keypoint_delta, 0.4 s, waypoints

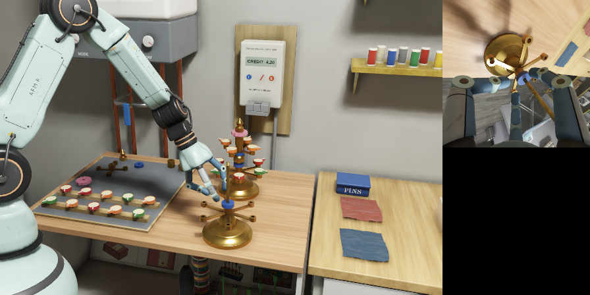R -16 549 1024, 47 87 -16, 80 -50 -33, 43, tips 0 -20 133, 31 15 149, -30 16 149. Base. Camera 676, 0 38 93, 100 0 0

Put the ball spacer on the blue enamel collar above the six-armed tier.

R443490583494503510508501525t500500500i500502498m499502498 B500500500
